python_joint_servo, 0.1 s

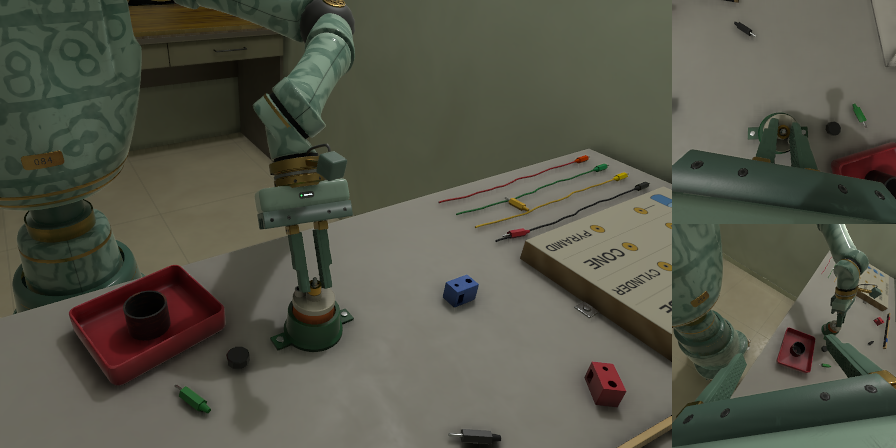R joints 68 36 -42 103 -106 108 -110, 435 -83 294, -19 72 -66, 72 56 40, 110. L joints 75 49 -84 94 -144 64 24, 600 254 87, 54 -11 -83, -21 -98 -1, 17. Torso joints 366. Base. Camera 1016 6 484, -70 46 -54, 52 85 5
right.servo_j([1.185, 0.635, -0.741, 1.791, -1.847, 1.880, -1.915])
right.gripper.move(0.110)
left.servo_j([1.313, 0.858, -1.472, 1.644, -2.510, 1.117, 0.425])
left.gripper.move(0.017)
torso.move(0.366)
base.move(0.000, 0.000, 0.000)

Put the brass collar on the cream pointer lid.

right.servo_j([1.185, 0.635, -0.740, 1.791, -1.846, 1.881, -1.916])
left.servo_j([1.314, 0.854, -1.473, 1.643, -2.511, 1.120, 0.426])
left.gripper.move(0.030)
